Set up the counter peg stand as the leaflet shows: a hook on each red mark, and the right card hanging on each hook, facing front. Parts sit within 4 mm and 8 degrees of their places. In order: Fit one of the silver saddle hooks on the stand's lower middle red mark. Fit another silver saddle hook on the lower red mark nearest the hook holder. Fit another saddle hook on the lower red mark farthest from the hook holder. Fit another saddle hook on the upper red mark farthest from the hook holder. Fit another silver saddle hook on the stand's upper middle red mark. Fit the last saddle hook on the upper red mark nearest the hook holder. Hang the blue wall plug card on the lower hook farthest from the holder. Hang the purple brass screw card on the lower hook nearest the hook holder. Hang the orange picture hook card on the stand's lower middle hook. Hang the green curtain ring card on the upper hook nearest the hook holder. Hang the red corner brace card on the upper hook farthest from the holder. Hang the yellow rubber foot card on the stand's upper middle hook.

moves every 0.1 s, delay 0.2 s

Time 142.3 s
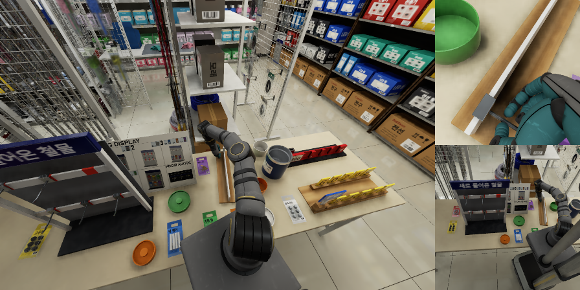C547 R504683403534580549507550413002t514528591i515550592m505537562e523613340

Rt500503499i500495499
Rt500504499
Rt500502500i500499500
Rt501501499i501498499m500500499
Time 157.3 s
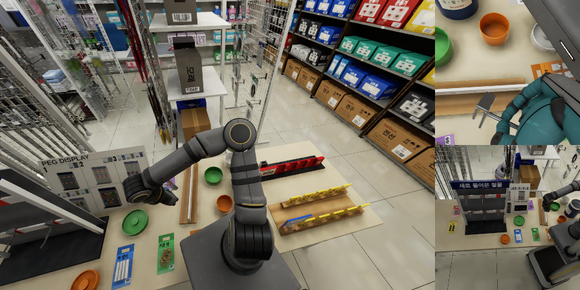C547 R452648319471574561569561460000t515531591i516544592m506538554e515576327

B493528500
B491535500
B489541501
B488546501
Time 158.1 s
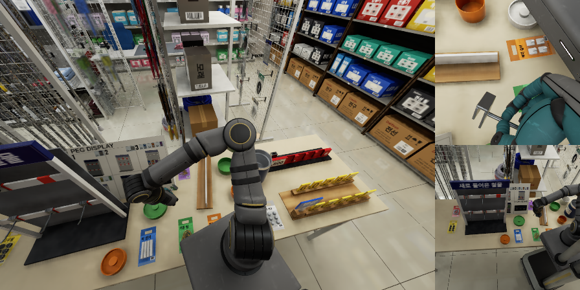C547 R452648318471574561569560460000t515531591i516544592m506538554e513576325

B482568500
B481570500
B481571501
B481572501
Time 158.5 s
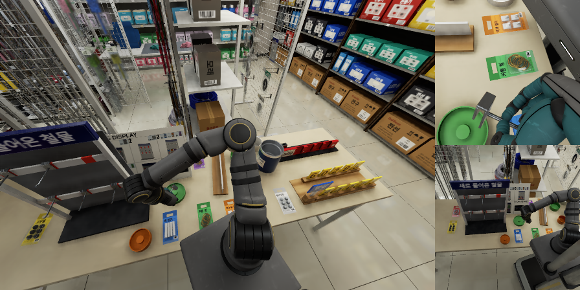C547 R452648319471574561569560460000t515531591i516544592m506538554e515576327

B481572501
B481572500
B481570500
B482568501
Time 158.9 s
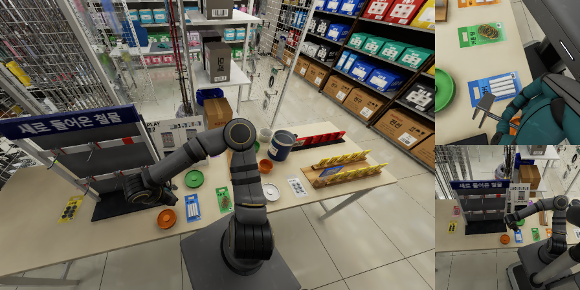C547 R453648319471574561569560460000t515531591i516544592m506538554e513576325

B483565501
B484562500
B485557500
B486552501
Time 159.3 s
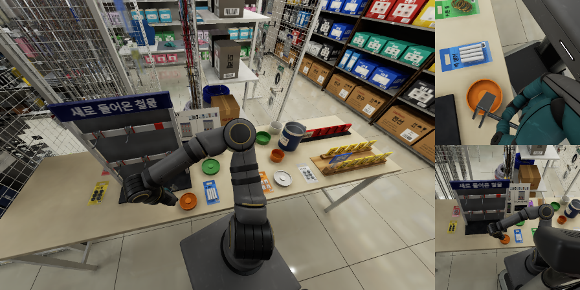C547 R453648319471574561569560460000t515531591i516544592m506538554e516576327

B488547501
B489541500
B491535500
B492528500
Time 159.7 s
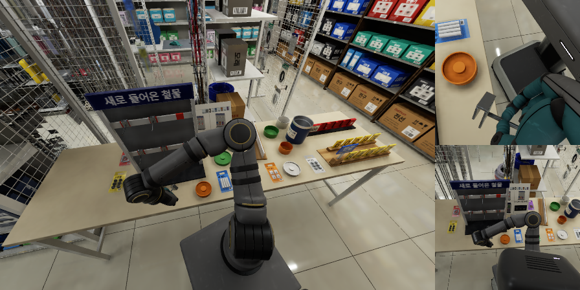C547 R453648319471574561569560460000t515531591i516544592m506538554e514576326

B494522500
B496514500
B499507500
hold
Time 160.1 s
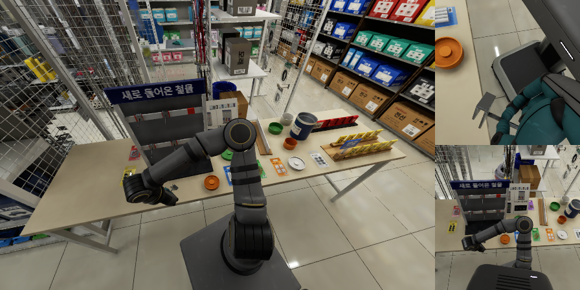C547 R453648319471574561569560460000t515531591i516544592m506538554e516576327

hold
hold
R501513494502496496500
R502526490505493491500
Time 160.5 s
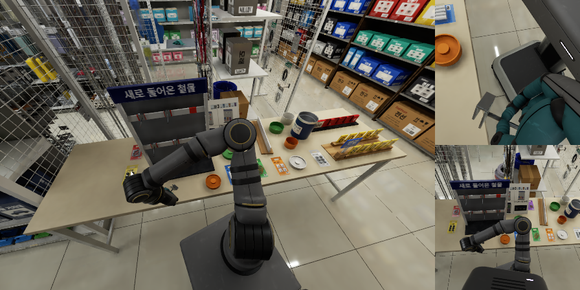C547 R452648319471574561569560460000t515531591i516544592m506538554e515576327

R502539487507489487500
R501545489509488485500e452517497
R500548496510488484500e450525496
R499549506510489484500e453530495
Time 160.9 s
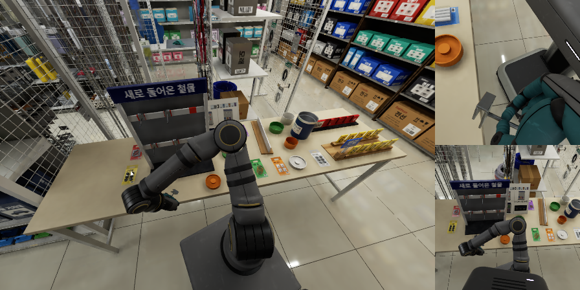C547 R453658315473573563579554470000t515531591i516544592m506538554e503579326

R498545520511489484500e461530495
R498540531510488484500
R499529541509487484500
R501519546507487483500
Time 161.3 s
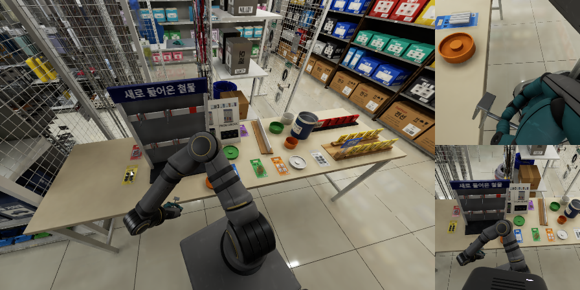C547 R453673317478570568590541486000t515531591i516544592m506538554e491587325

R504508549505486483500
R506501548502486483500e507500505
R507497544501486485500e510498506
R508498539500487486500
